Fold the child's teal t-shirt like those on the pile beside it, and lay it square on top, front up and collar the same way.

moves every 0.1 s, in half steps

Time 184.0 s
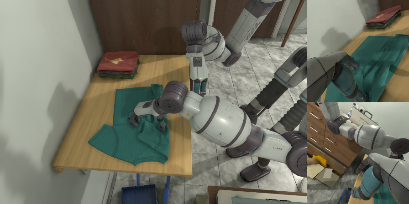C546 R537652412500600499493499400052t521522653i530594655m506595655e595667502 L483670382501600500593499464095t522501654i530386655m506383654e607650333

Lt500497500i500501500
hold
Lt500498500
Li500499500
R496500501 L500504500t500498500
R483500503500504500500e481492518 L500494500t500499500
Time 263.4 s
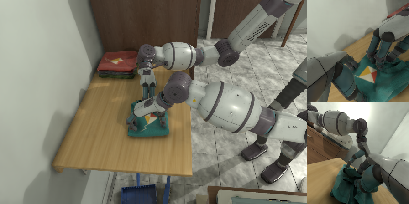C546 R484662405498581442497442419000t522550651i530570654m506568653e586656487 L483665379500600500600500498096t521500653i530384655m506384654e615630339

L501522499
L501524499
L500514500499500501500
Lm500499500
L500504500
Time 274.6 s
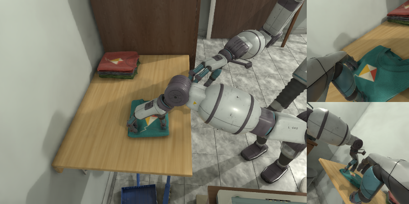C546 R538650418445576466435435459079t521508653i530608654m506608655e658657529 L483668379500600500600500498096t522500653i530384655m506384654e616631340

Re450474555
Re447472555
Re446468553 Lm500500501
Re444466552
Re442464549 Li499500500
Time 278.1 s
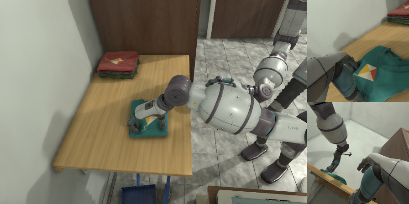C546 R558669420404527497473404498089t521503653i530613655m506613655e679658518 L483668379499600500600501498087t521496653i530390655m506388654e616631340

R511538500500518523500e461522474
R510536499500516520500
R509532497500514517500e479518467
R507526499500512514500e475514474
R503516500e480508486
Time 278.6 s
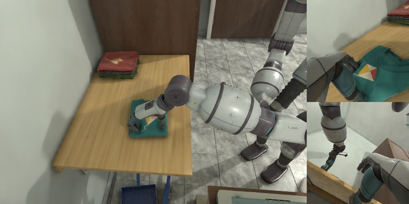C546 R560676421401510509490400501089t521503653i530613655m506613655e671663511 L483668379499600500600501498087t521496653i530390655m506388654e616631340

hold
hold
R500500500500500500500
hold
hold
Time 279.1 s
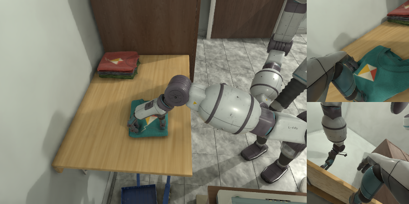C546 R560677421401509510491400501089t521503653i530613655m506613655e670663511 L483668379500600500600500498087t521496653i530390655m506388654e616631340

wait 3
L500504500
L500506500
hold
L499506504500502500500
L497506508501506499500
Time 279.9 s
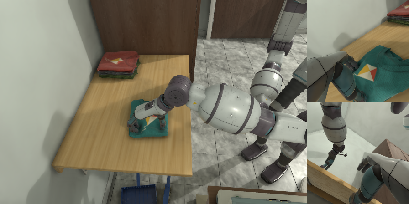C546 R560677421401509510491400501089t521503653i530613655m506613655e670663511 L483669379499600500600501498087t521496653i530390655m506388654e616631340

L497506511501510499500
L496506513501512499500t501500500
L494506514500514500500
L494506517500514500500
L493506518501516499500
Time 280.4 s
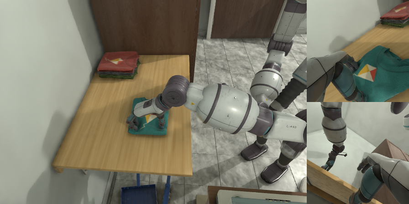C546 R560677421401509510491400501089t521503653i530613655m506613655e670663511 L482669382499600500599501489088t520498653i530390655m506388654e615630340

L491506520501520499500
L490506521501524499500
L490506521500524500500
L490506524500526500500
L491506525501530499500
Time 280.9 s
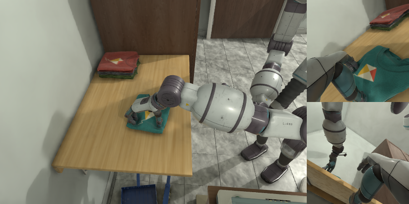C546 R560677421401509510491400501089t521503653i530613655m506613655e670663511 L480669387499600500595501469088t520498653i530390655m506389654e611627341

L491506528501532499500
L491506528501534499500
L491506531500536500500
L490506532501538499500
L493506535501538499500
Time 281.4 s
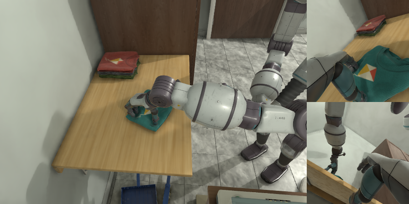C546 R560677421401509510491400501089t521503653i530613655m506613655e670663511 L478669394499600500582501443088t521498653i530390655m506389654e605621345

L495506535501540499500
L498506538500542500500
L500506537499542499500
L502506540500542497500
L504506541501540499500
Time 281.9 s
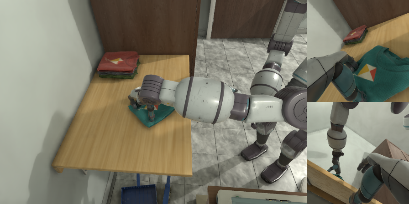C546 R560677421401509510491400501089t521503653i530613655m506613655e670663511 L477669402499600500558500418088t521498653i530390655m506389654e598614352

L507506541501540499500
L511506540499540499500
L514506540499540499500
L515506538499538499500
L519506537500536497500
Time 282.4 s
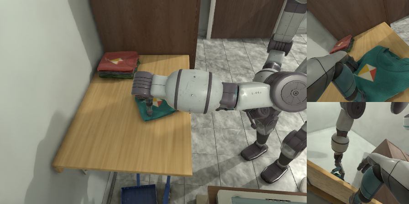C546 R560677421401509510491400501089t521503653i530613655m506613655e670663511 L480669412499600500528500404088t521498653i530390655m506389654e592607362

L522506534500532497500
L524506533500530497500
L525506531499528499500
L527504530499526499500
L529506527499524499500
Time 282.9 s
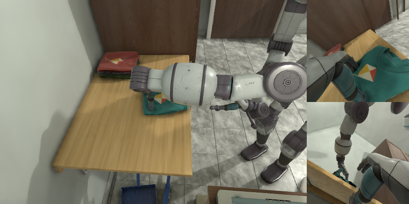C546 R560677421401509510491400501089t521503653i530613655m506613655e670663511 L485669420499600500503500400088t521498653i530390655m506389654e589604369

L530506521499518499500
L531506517500512497500
L531506512500508497500
L530506510
L530506507
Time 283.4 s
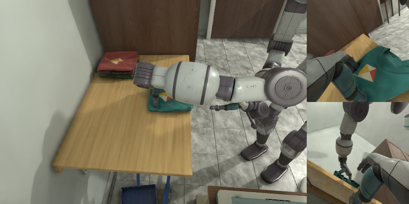C546 R560677421401509510491400501089t521503653i530613655m506613655e670663511 L492669424499600500493500400088t520498653i530390655m506389654e592609367

L530506507
L530506505
L527506504
L525506503
L524506502
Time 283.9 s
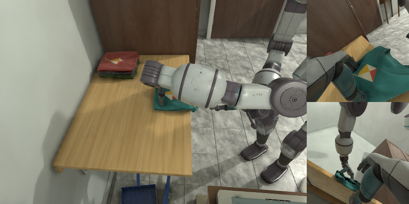C546 R560677421401509510491400501089t521503653i530613655m506613655e670663511 L498669425500600500493500400088t520498653i530390655m506389654e597616363

L523506500
L521508502
L514508500
L507506499
hold
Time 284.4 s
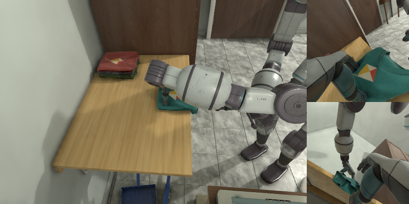C546 R560677421401509510491400501089t521503653i530613655m506613655e670663511 L503669426500600501493501400088t520498653i530390655m506389654e600619360

hold
hold
hold
hold
R494500500500500503500t500498500i500502500m500502500 L504506499
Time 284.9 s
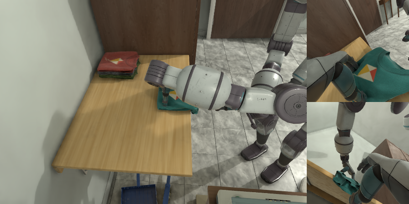C546 R560677421401509510491400501089t521503653i530613655m506613655e670663511 L503669426500600501493501400088t520498653i530390655m506389654e600619360

R490502501t500495500i500505500m500505500 L507508499i500499500e504500484
R486504503501500504500 L510508499i500498500e503498477
R483506503500500506500 L509506497m500499500e502496476
R479506504501500507500 L510508499e503498480
R479506504501500507500 L509508497t502498500i500499500e502496482
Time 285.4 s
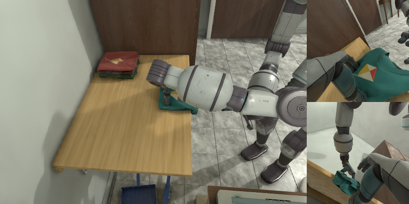C546 R557678422401504510496400501099t521498653i530618655m506618655e666665510 L505669426500600500493500400089t520497653i530388655m505388654e600619356

R480504505501500507500 L510506499i500499500e502494482
R480504505501500507500 L510506499e502494482
R477506505501502507500 L510506499i501499500m501500501e502494482
R479506504501502507500 L507508499e502494484
R480506503501500507500 L504506499t502499500e502496490
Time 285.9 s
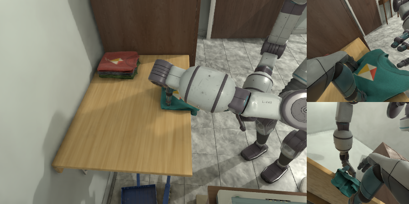C546 R552678423401497511503400500099t521498653i530618655m506618655e661666509 L507669425500600501493501400088t521496653i530388655m506387654e600617351

R482504504500500506500 Le501498496
R484506504500500506500 Lt502500501
R486502503
R493502501500500503500
hold
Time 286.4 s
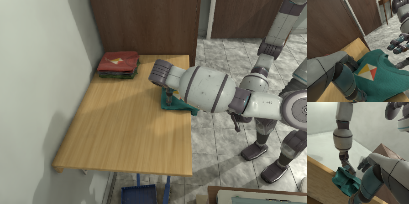C546 R548679423401493510507400499099t521498653i530618655m506618655e657667508 L507669425500600501493501400088t521496654i530387655m506387655e600617351

R500502500
Lt501500500i500502500m500501500
Lt500496500i500505500m500502500
R493500501 Lt500494500m500503500
R480500503501500499500 L501508499i500505500
R467500504 Lt500497500m500503500
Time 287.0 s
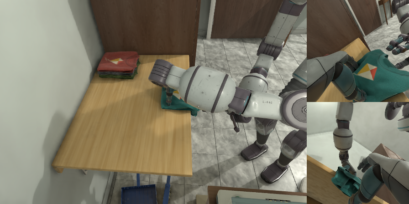C546 R547679424401493510507400499099t521498653i530618655m506618655e656667508 L507669425500600501493501400082t521493654i530391654m506389654e600617351

R462500504
R459500504
R458502505 Lt500499500i500501500
R462502504 Lt501500500
R467500504
